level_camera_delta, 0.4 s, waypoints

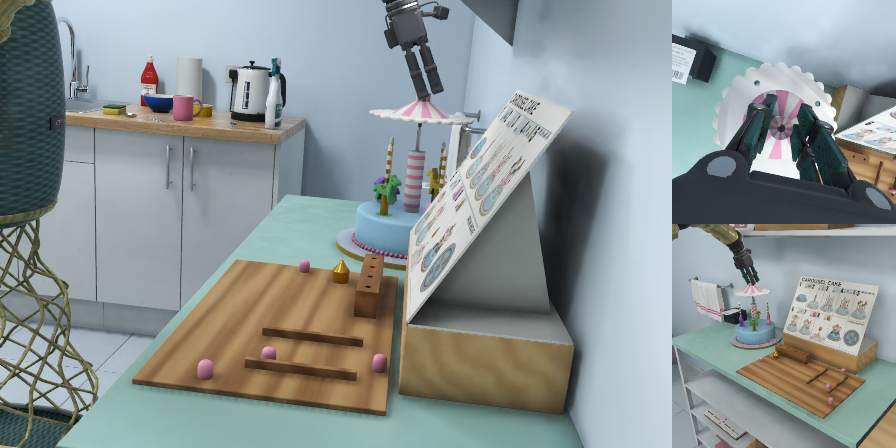R 188 66 1387, 41 91 -4, -9 0 -100, 29. Base. Camera 1244, 2 25 97, 100 -8 0

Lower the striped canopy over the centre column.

R500510500500500500471 B500500500
